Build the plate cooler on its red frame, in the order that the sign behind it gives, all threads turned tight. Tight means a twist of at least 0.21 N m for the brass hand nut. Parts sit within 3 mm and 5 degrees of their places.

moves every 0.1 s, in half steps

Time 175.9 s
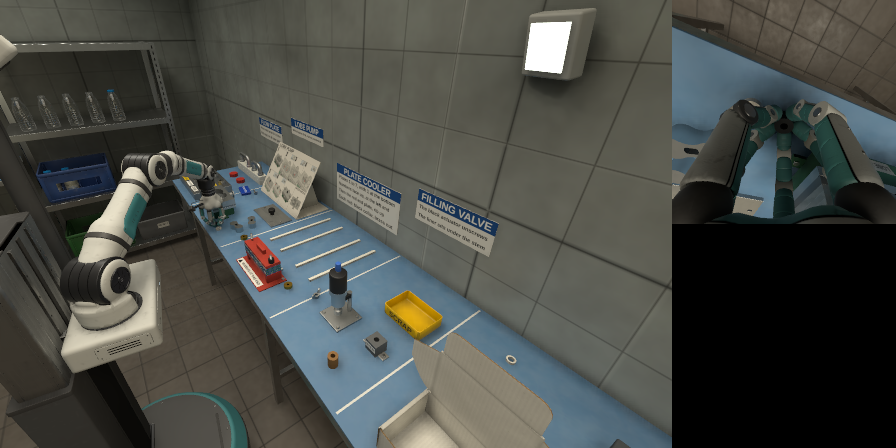C531 R356693582500600500494500600019t500483647i516495648m510514648r490514647l483494647e351591487

Rt500516490i478507485m486480484r514481485l521507485
R500496497t500517489i476507483m485479482r515479483l523508483
R500492497t500515491i479506486m486482485r513482485l521508486
R500484497t500511493i484504489m489486489r511486489l515507490
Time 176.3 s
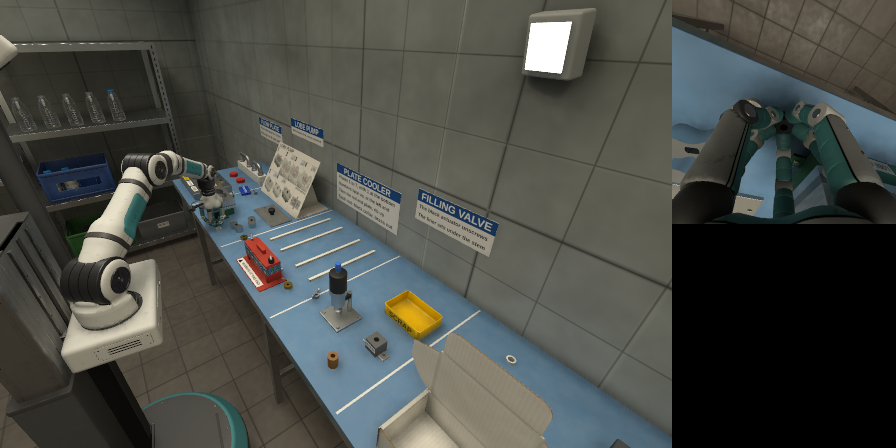C531 R356692582500600500494500600015t500485646i514496646m510512646r491512646l485494646e351591487

R500474497i483504489m488486489r511485489l516508490
R500464497t500512493
R498456496t500513492i481505488m487484487r512484487l518508488
R497450497t500514492i480506487m486483486r513483486l519509487
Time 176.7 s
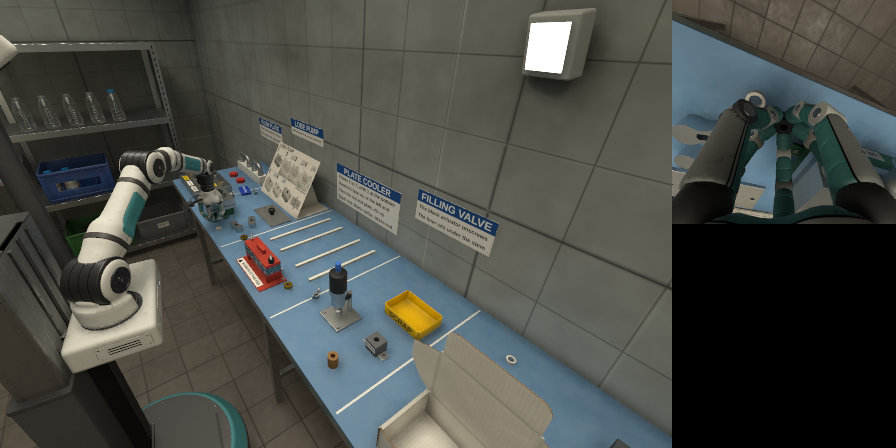C531 R357686582500600500494500600015t500484646i515496646m510512646r491512646l485494646e351588485

R498446499r513482486
R500458497i479506487m485483486
hold
hold
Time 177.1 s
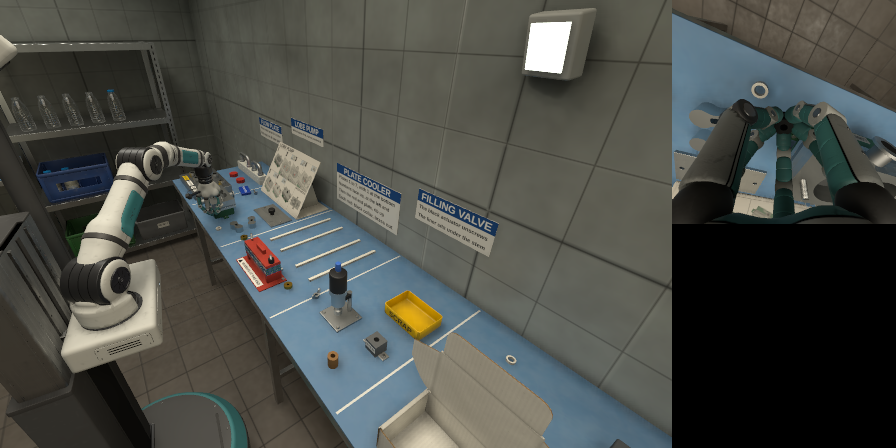C531 R356678582500600500494500600015t500484646i515496646m510512646r491512646l485494646e351585483

hold
R502478494500504500500
R509456487504510501500
R526438467513516500500
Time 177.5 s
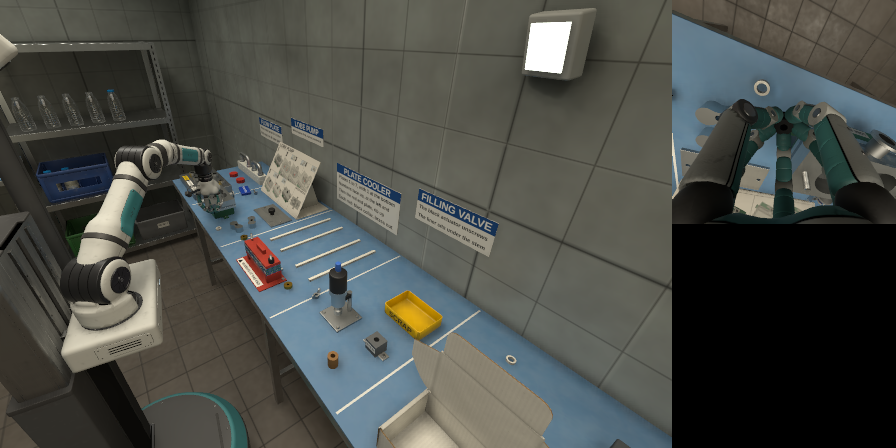C531 R357674581500600501497499600015t500484646i514496646m510512646r491512646l485494646e351582481

R544434445523522498500
R558442432530528499500i479505487l519510487
R562458424533532499500
R566472422533534499500
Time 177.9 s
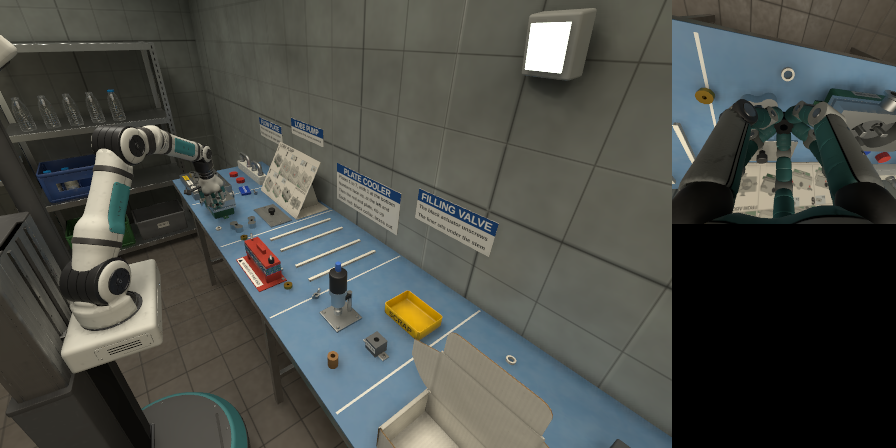C531 R369662568503598522517478596015t500484646i514496646m510512646r491512646l485495646e354562461

R568480421531536500500t500515491i478505485m484482484r514482485l520511485
R569484419521538503500
R570488418512538505500
R570492421499538507500r514481484l521510485
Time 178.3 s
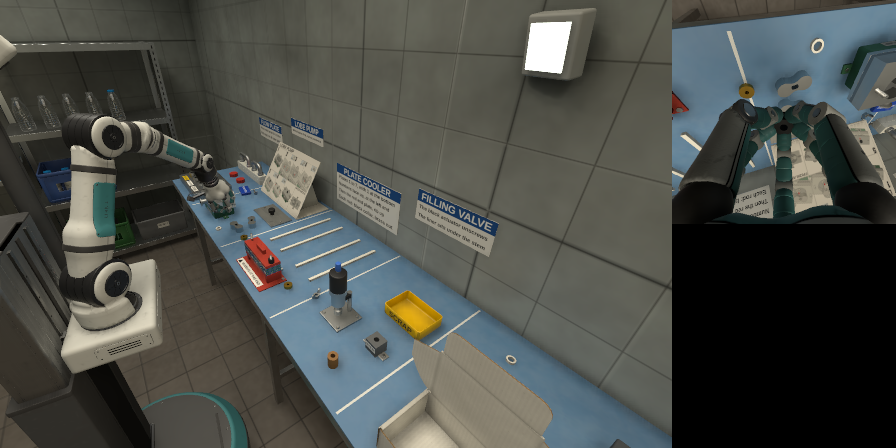C531 R384659552509593537542463583015t500485645i514496646m510512646r491512646l485495646e355552442

R572494422485538511500
R571494424476538513500t500517489i475506482m482480481r516478481l524511482
R571496426471536515500t500520487i472507479m480478478r518476478l526512479
R571500426469534515500i471507478m479476477r518475477l528513478
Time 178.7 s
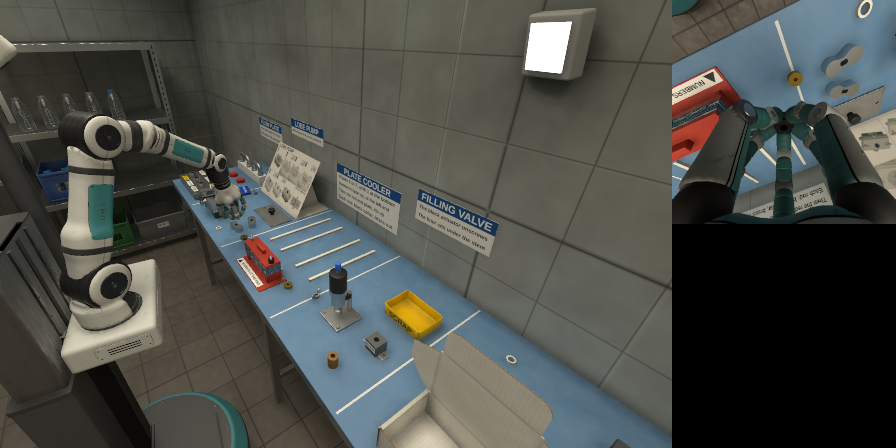C531 R399658535508597521567479571015t500485645i514496646m509512646r491512646l485495645e359551438

R572504425469530515500t500521486i470507477m479476476r519475476l528513477
R565508430474524512500
R555510439482520508500
R536512457490512505500
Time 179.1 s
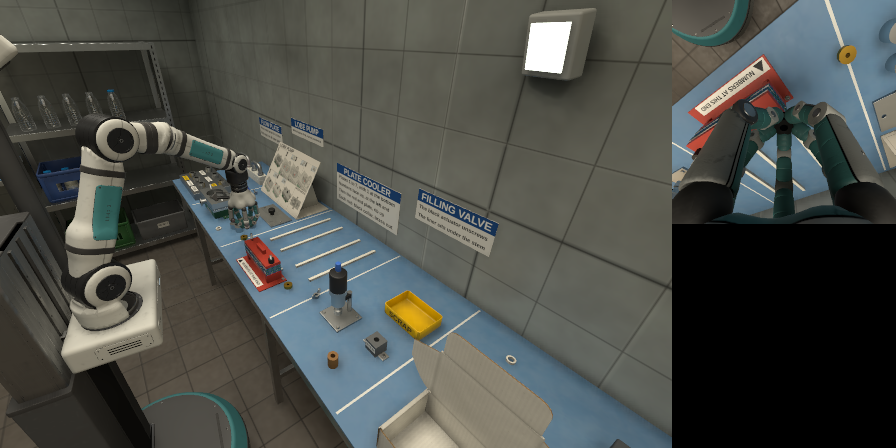C531 R412660522501600503580497561014t500485645i514496646m509512646r491512646l485495645e365553440

R521512476496506502500t500516491i476505484m482481483r515479483l522511484
R508506488t500514492i478505486m483483485r514481485l520511486
R501500496498502499500m483483484
hold
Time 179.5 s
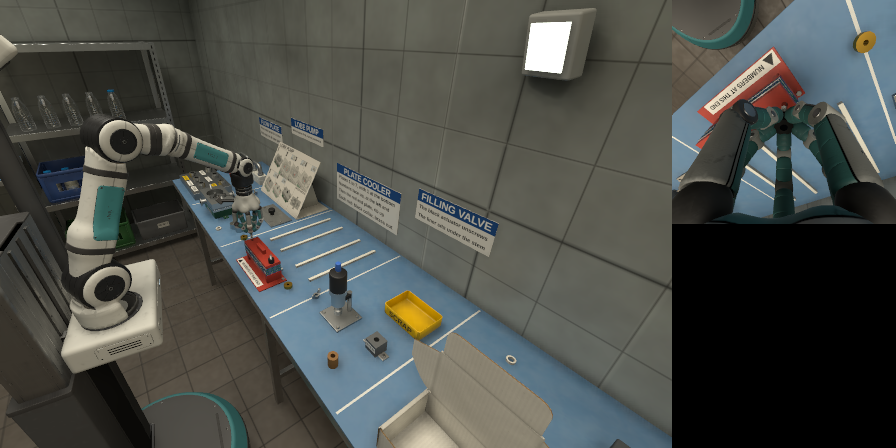C531 R416662517500600500582500557015t500485645i514496646m509512646r491512646l485495646e367553440

hold
R501500498500498500500
R503504500i479504486m483484485r514481485
hold
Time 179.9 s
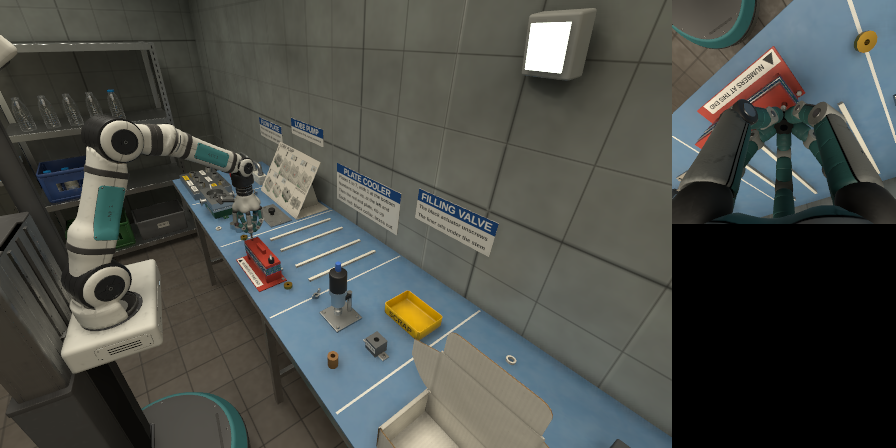C531 R416662518500600499582500557015t500485645i514496646m509512646r491512646l485495646e367554441

R500500497503500500500
hold
hold
R500500497
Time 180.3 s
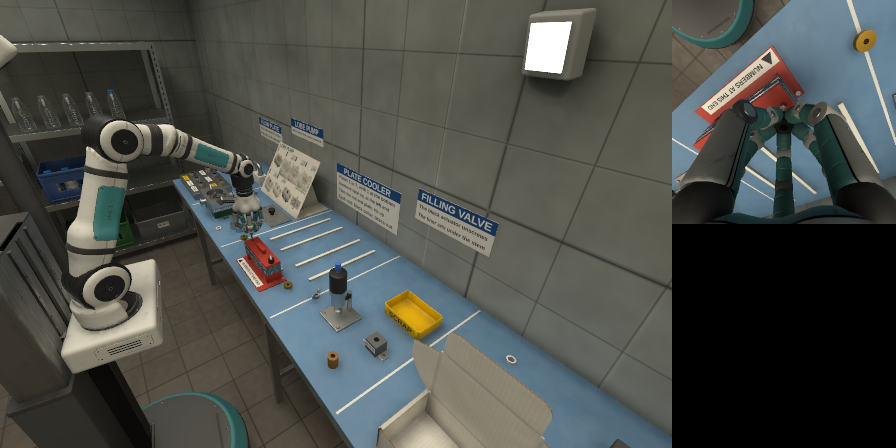C531 R416663518500600500582500557015t500485645i514496646m509512646r491512646l485495646e367554441

R500502497
R498506496
R498508496
R497512497
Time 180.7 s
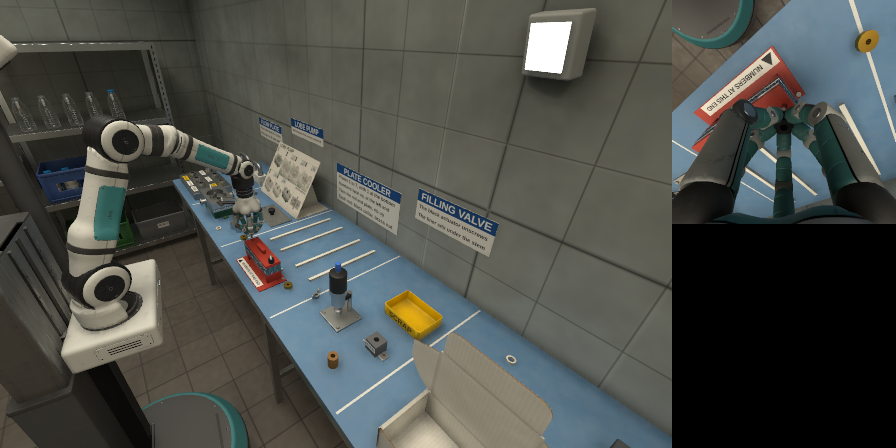C531 R416664517500600500582500557015t500485645i514496646m509512646r491512646l485495646e367554441

R498516499
R500524497
R500530497
R500524497500500500500
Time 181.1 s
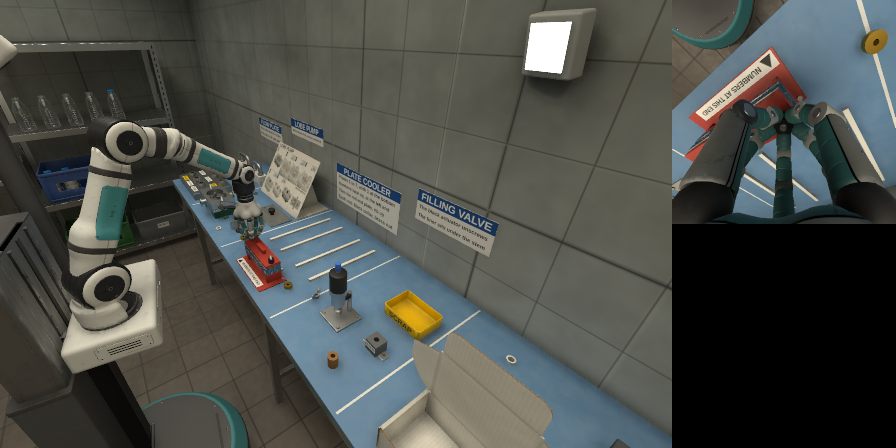C531 R416670517500600500582500557015t500485645i514496646m509512646r491512646l485495646e369555443

R500512497t500510494i484503490m487487489r511486489l515508490
R500504497t500504498i494501497m495496497r504495497l506503497
Rt500499500i501500500m500501500r500501500l499500500
hold
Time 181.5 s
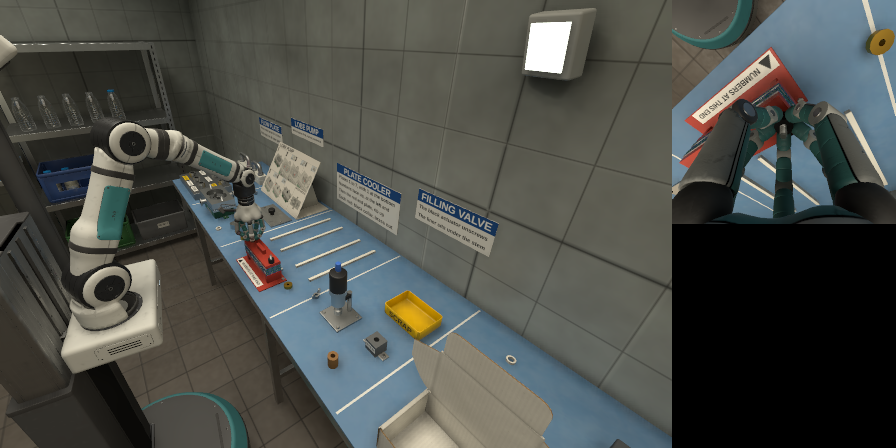C531 R416672517500600500582500557017t500484646i515495646m510513646r490513646l484495646e369556444

Rt500499500m500500499r500500499
Ri500500499m500500499r500500499l500500499
Rt500497499i502499499m501502499r498502499l498500499
Rt500493500i508497500m504507500r495507500l493498500
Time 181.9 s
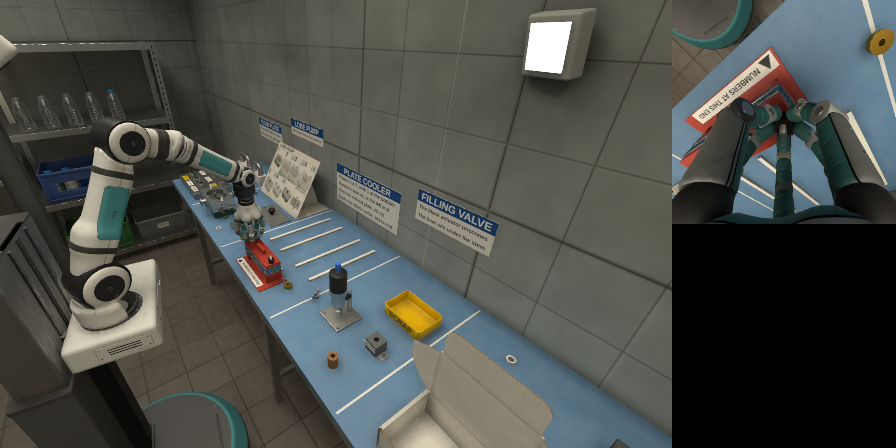C531 R416672517500600500582500557020t500482646i517495646m511514646r489514646l482494646e369556444

Rt500491500i509497500m505508500l491497500
Rt500494501i507497501m504505501l494498501
Ri503499501
Rl500500501
hold
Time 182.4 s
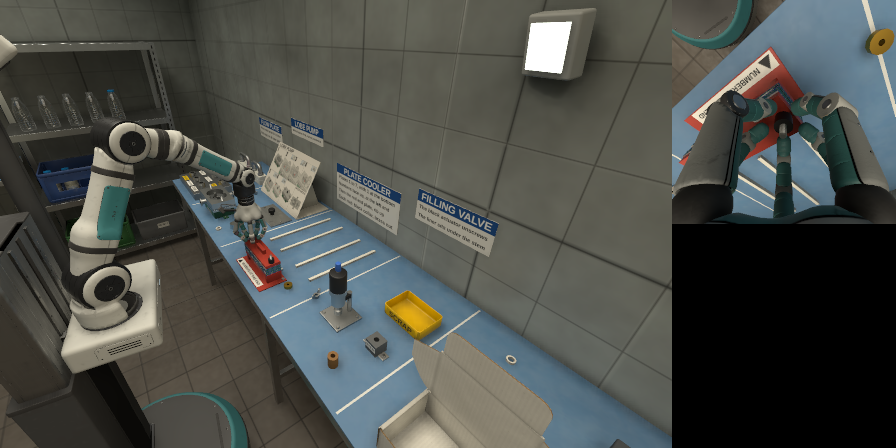C531 R416672517500600500582500557036t500474646i525492647m516521647r485521646l475492647e369556444

hold
R498482499
R498462499
R498448496
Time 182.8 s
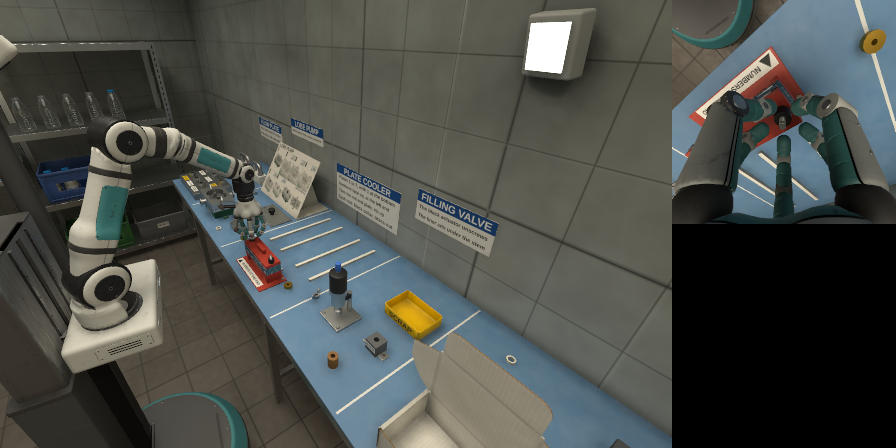C531 R416667518500600500582500557037t500474647i525492647m516521647r485521646l475492647e368555443

R496442502501498498500t500498500i502499500m501502500r499502500l498499500
R481448531508492494500t500495500i505498500m503504500r497504500l495499500
R464460564516486490500t500496500
R453478583524480487500i503499500m502503500l497499500
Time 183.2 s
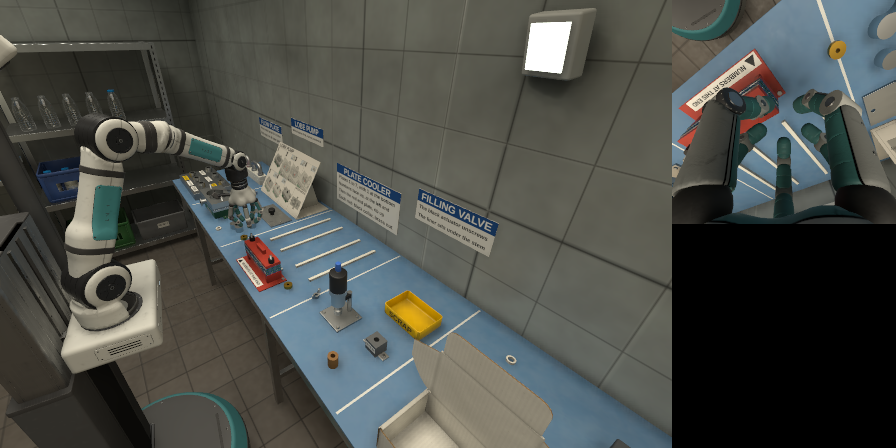C531 R411657527505600509577491563045t500469647i529491647m518524647r482524646l471491647e364553440

R452494587529476485500
R450508586530476483500
R453518583531476485500
R460534571527480487500
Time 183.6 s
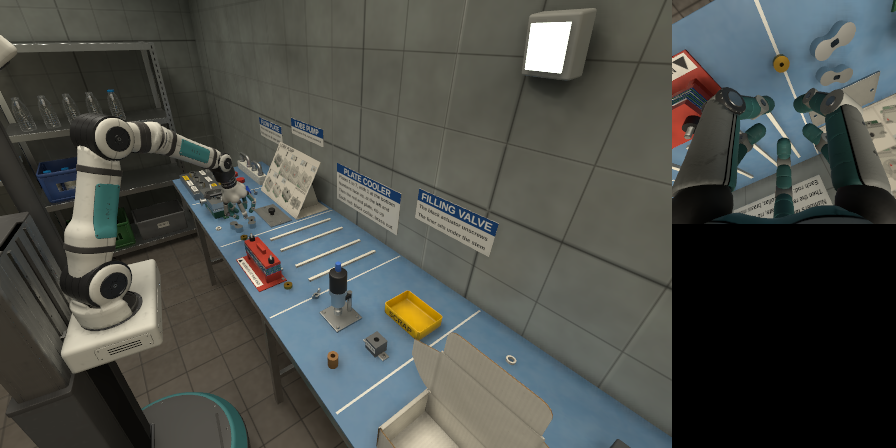C531 R402660547513594531563468571046t500469647i529491647m518525647r482525646l471491647e360553442

R471544552522484490500
R482540530514490493500
R494530508508494497500
R498514499
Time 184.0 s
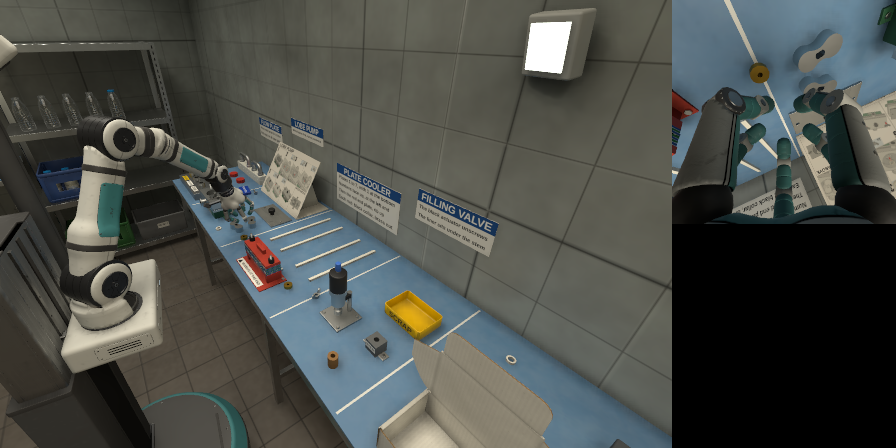C531 R399667553515591540557459572046t500469647i529491647m518525647r482525646l471490647e360555447

hold
hold
R495518496489500504500
R492536494474500509500
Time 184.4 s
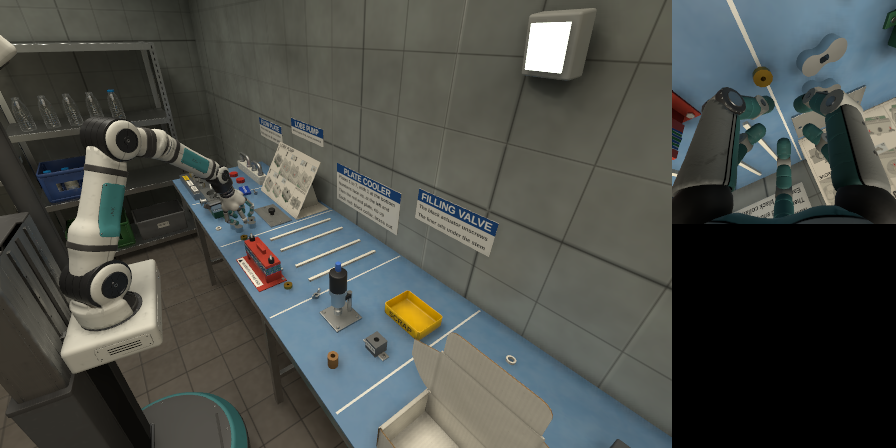C531 R398670552513593534558465574046t500469647i529491647m518525647r482525646l471490647e361556449

R495546496461502514500
R500544500454502516500
R500544500459500515500
R498544499468500512500
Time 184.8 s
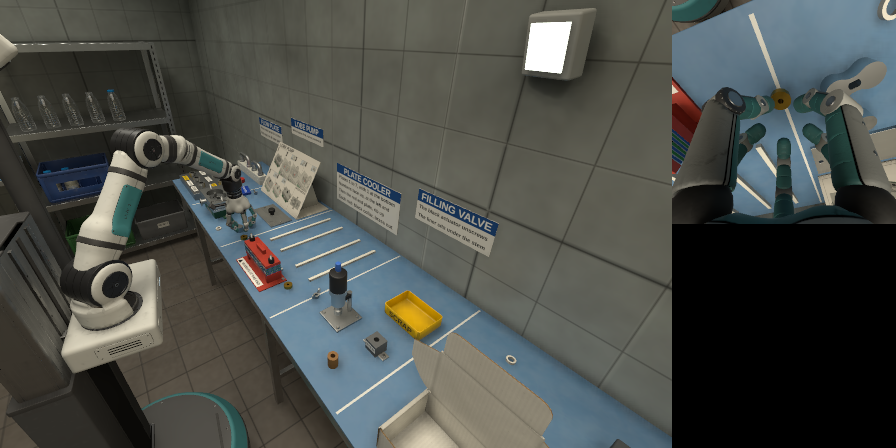C531 R397681552502600505560495580046t500469647i529491647m518525647r482525646l471490647e366566463

R498544499484500507500
R500544497
R498540496500500500500
R498534496
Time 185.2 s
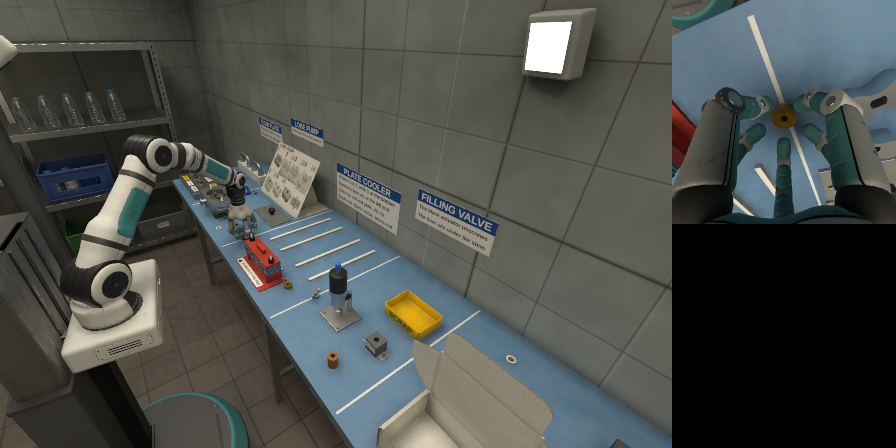C531 R397689552500600500560500580046t500469647i529491647m518525647r482525646l471490647e368573470

R498524499
R498516499
R500508497
hold
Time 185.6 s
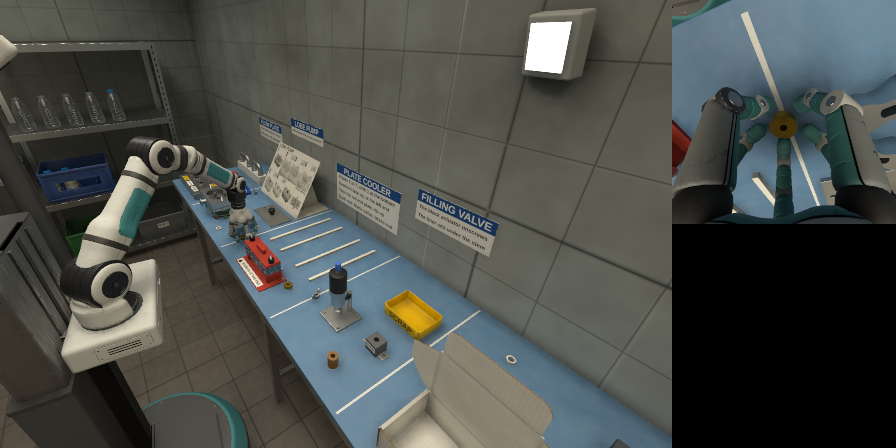C531 R397694552500600500560500580046t500469647i529491647m518525647r482525646l471490647e369574471

hold
Rt500503500i497501500m498497500r502498500l503501500
Rt500507500i493502500m496495500r504495500l507502500
Rt500510500i490503500m494492500r506492500l510503500
R498498499t500505500i495502500l505502500
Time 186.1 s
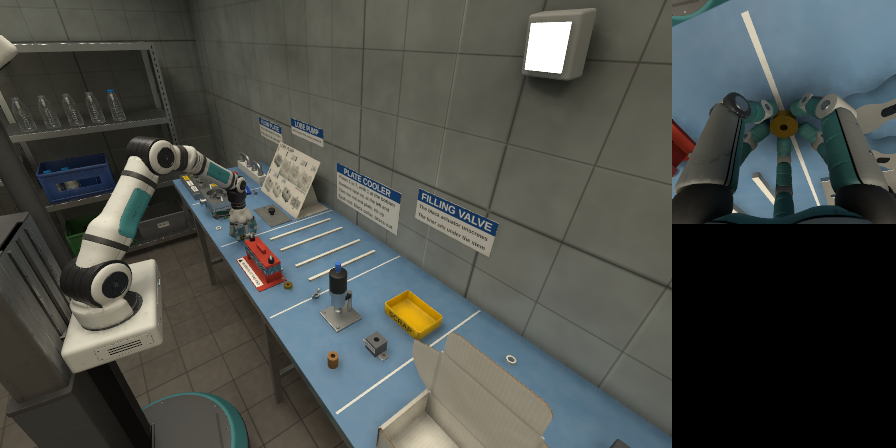C531 R397693552500600500560500580032t500477647i523493647m514520647r486520647l478492647e369574471

Rt500508497i489504495m493490495r507491496l511504495
Rt500517490i476508485m485480485r514480486l524508485
Rt500526483i465511473m479471474r521471474l535511473
Rt500526482i464512471m479471472r521471472l536511471
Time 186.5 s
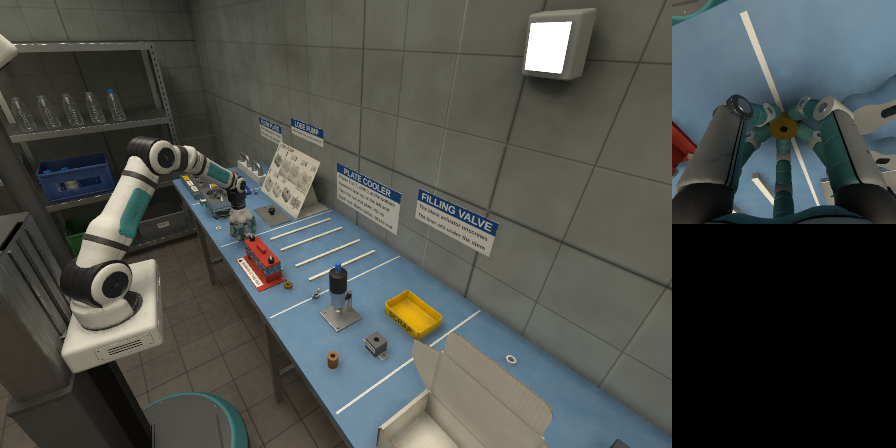C531 R397694552500600500560500580023t500480645i520494645m512515645r488516645l481494645e369574471

R500494497i464511472m479472473r522472473l536510472
R500490497
R500484497t500526483i465508473m478473474r521473474
R500476497
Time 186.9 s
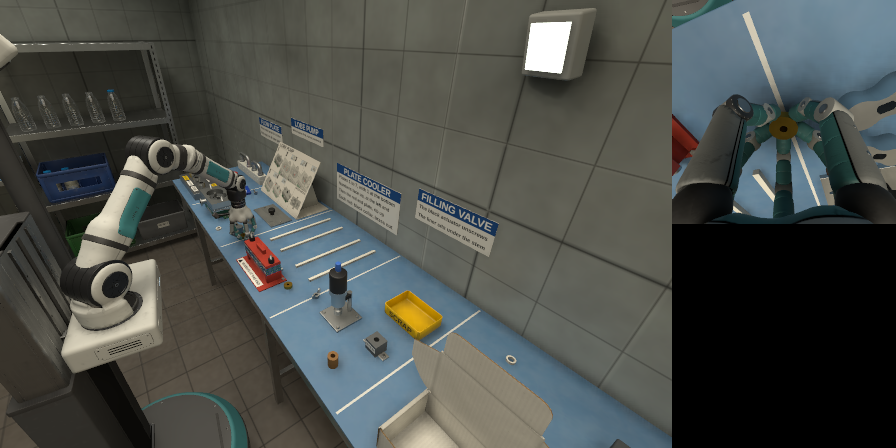C531 R397692552500600500560500580023t500480645i520496645m512515644r488515644l481495645e369574471

R500464497
R498454499
R498448499
R498448496i464507472l536509472
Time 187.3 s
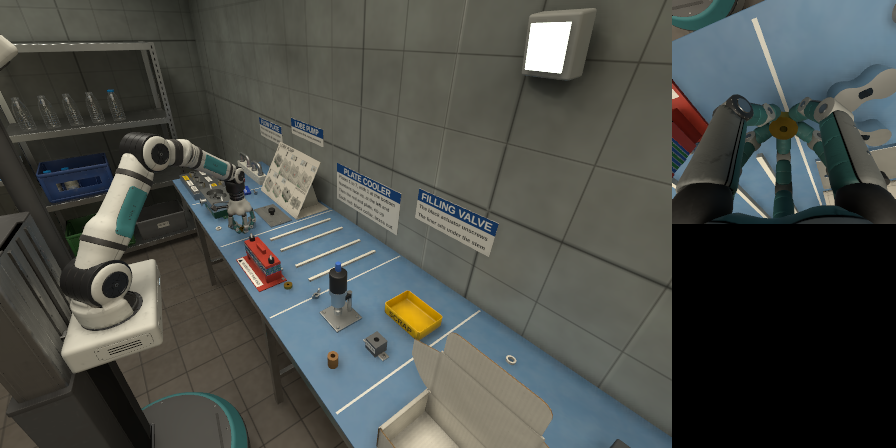C531 R397682552500600500560500580023t500480645i520496645m512515644r488515644l481495645e368570468

R500458497
R500478497
hold
hold
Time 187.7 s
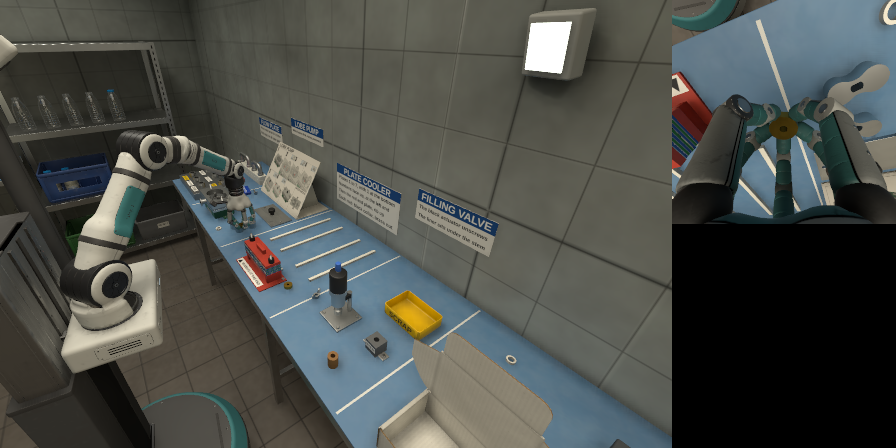C531 R397679552500600500560500580023t500480645i519496645m512515644r488515644l481494645e367569466

R498480496500496500500t500526482i464506472m477474474r522473474
R502456491500492500500
R511432475500484500500
R523422454500476500500
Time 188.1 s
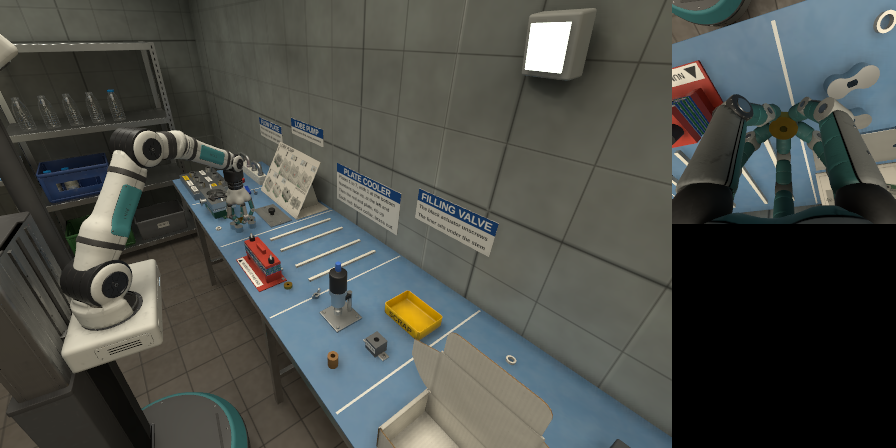C531 R399668549500600500553500585023t500480645i519495645m512515644r488515644l481495645e366565462

R536430433500470500500
R543448419500466500500
R548470410500464500500i463505472r522474474l536508472
R549486405498466499500
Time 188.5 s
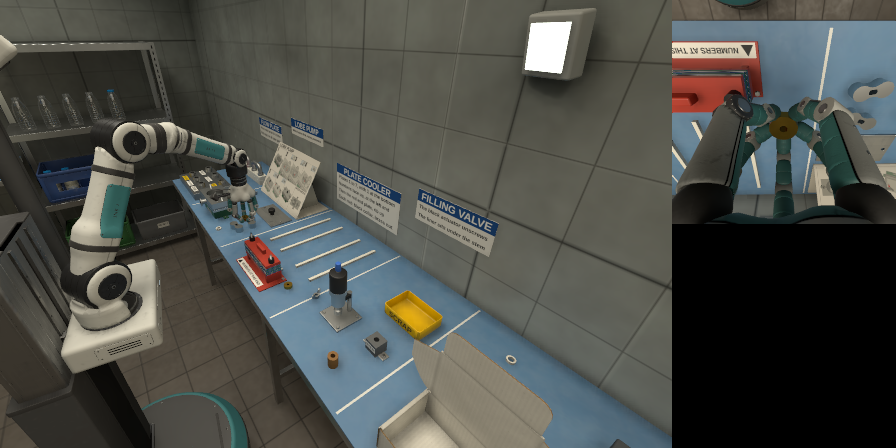C531 R409659531500600501530499595023t500480645i519495645m512515644r488516644l481494645e366557449

R546500413498472499500
R538508427498480499500
R525514453500488500500
R512516474499492502500
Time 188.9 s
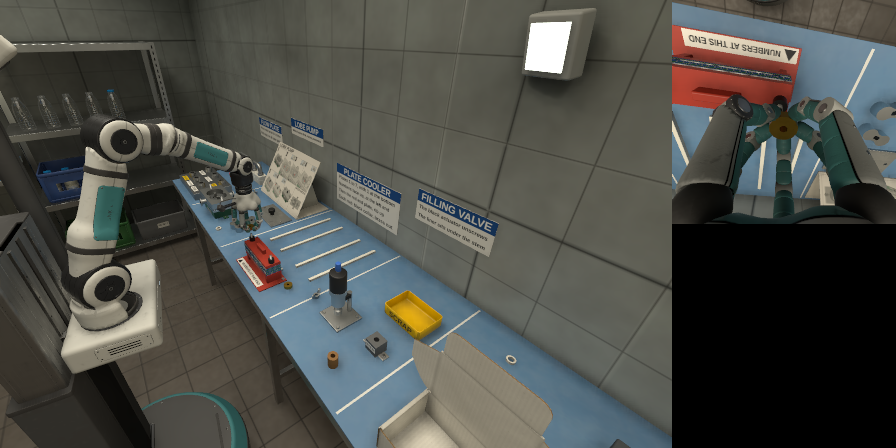C531 R416662518500600500517500599023t500480645i519495645m512515644r488516644l481494645e367554441

R505510488
R501502496498500499500
Ri463504472m477475475l536507472
hold
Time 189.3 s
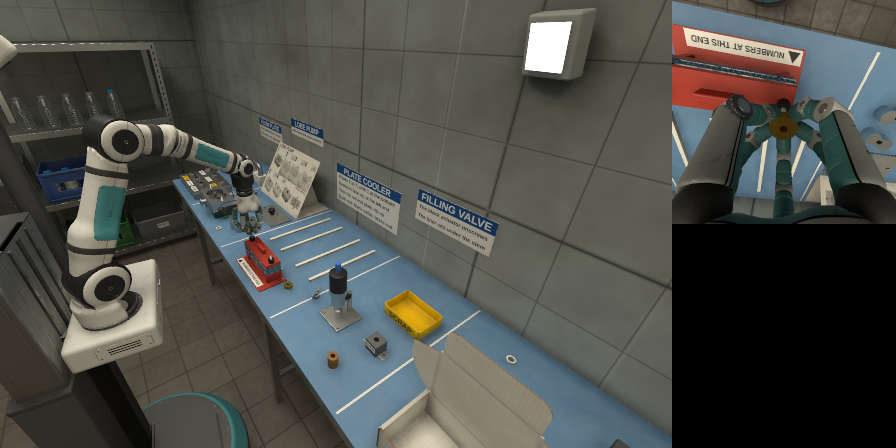C531 R416663518500600499516500599023t500480645i519495645m512515644r488516644l481494645e367554441

hold
R498504496
R497510497503500500500
R498510499
R500508497500494500500
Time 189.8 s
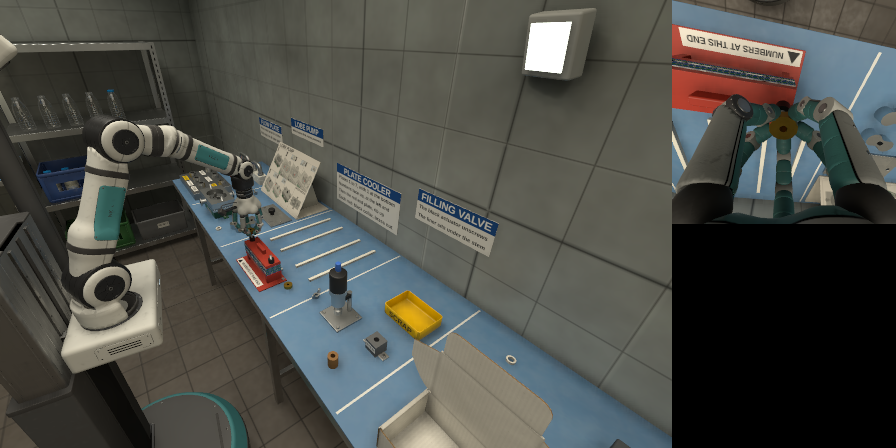C531 R416665518500600501516499599023t500480645i519495645m512515644r488515644l481494645e367554441

R500506497500458500500
R500502497500418500500
R500500497501400498500t500527482i463503472m476476476r523475475l537507472
R500500497501398498500
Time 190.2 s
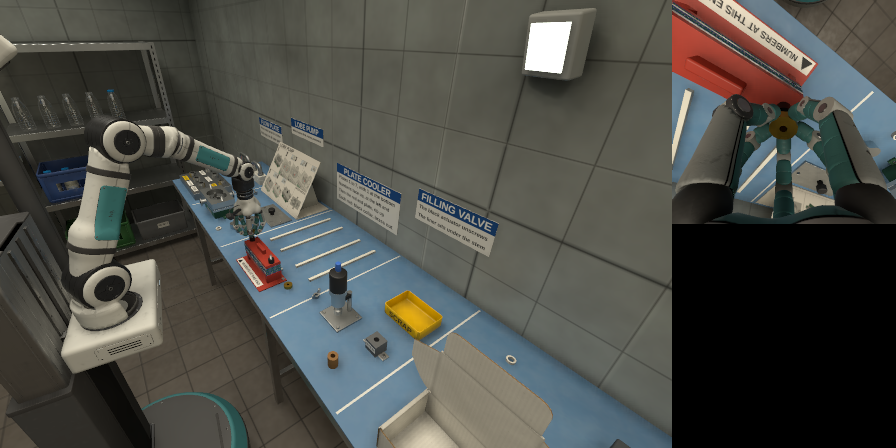C531 R416666517500600500467500594023t500480645i519495645m512515644r489516644l481494645e368554442

R500500497500396500500
R500500497498396499500
R500500497501396498500
R498500499501396498500
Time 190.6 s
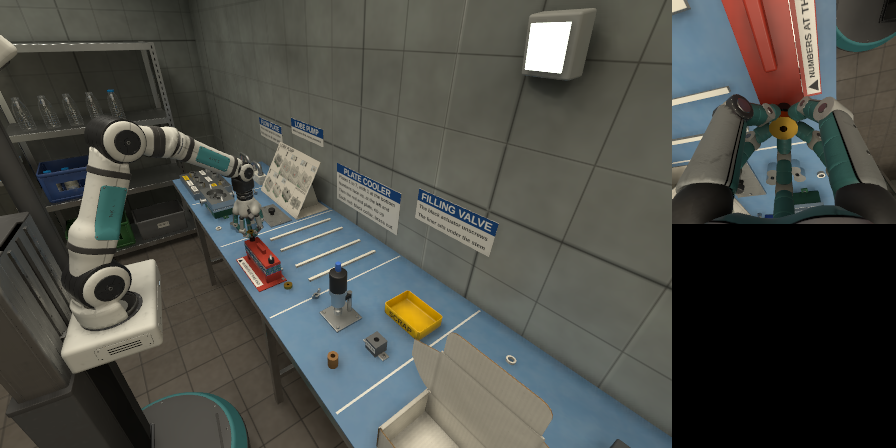C531 R416667517500600500411500545023t500480645i519495645m512515644r489516644l481494645e368554442

R501502498500410500500
R501504498500448500500
R501504498
R500502500
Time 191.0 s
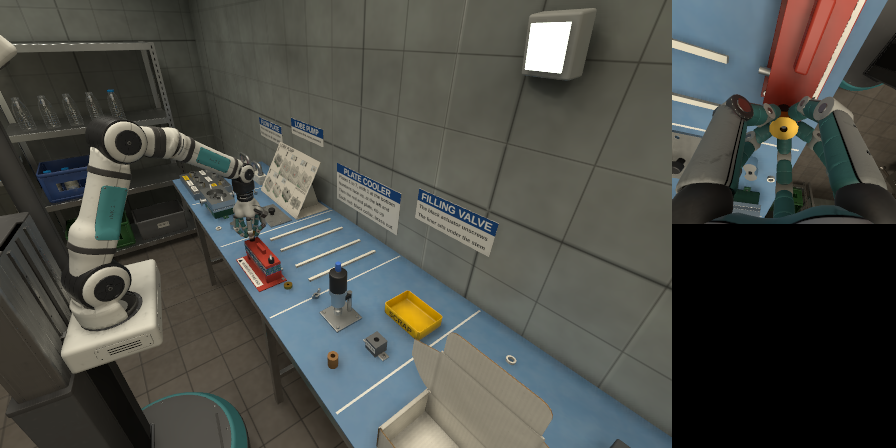C531 R416668517500600500400500504023t500480645i520495645m512515645r489516644l481494645e368555442

hold
hold
R500500500500544500500t500526483i463502473m476478477r521476477l536506473
R500500500500588500500t500523485i466501477m478480480r520478480l533504477
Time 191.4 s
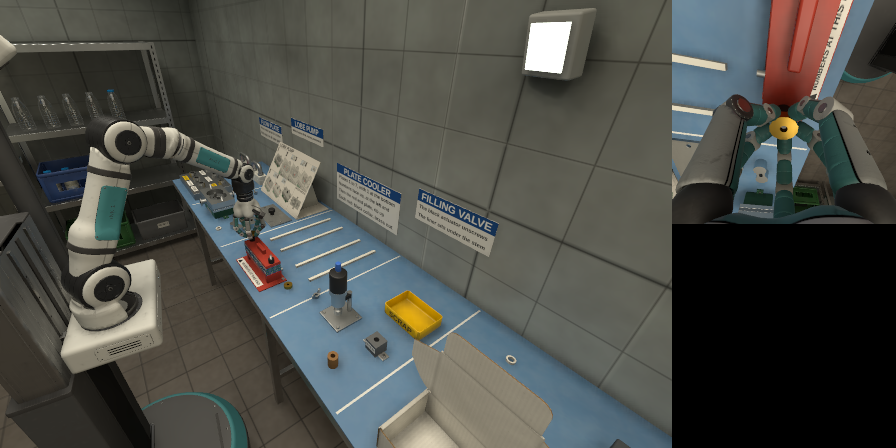C531 R416668517500600500403500525023t500480645i519494645m512515645r489516644l481494645e368555442

R501500498502608501500t500522486i467500478m478482482r519479481l532504478
R501500498502610501500i468500479m479483483r518480482l531503479
R501500498500610500500t500521487i469500480m479483484r518481483l530503480
R501500498500610500500m479484484r517481484
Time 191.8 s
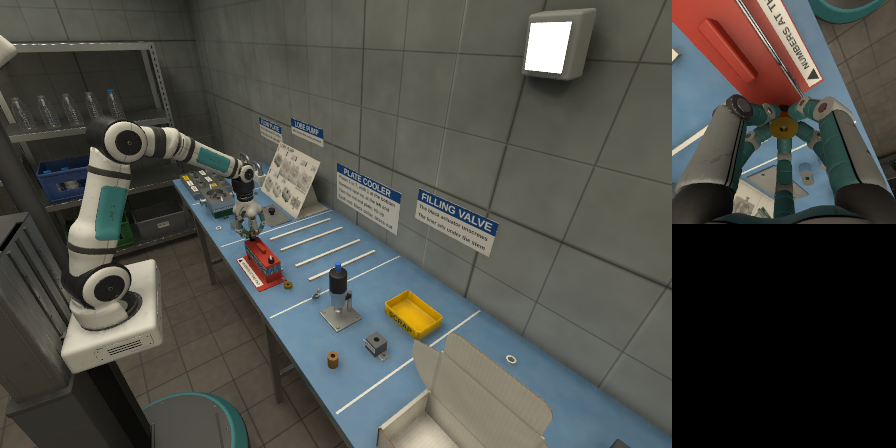C531 R416668517500600500449500586023t500480645i520494645m512515645r489516645l481494645e368555443

R501500498502610501500
R501500498502610501500i469499480
R498500499500610500500
R498500499500610500500
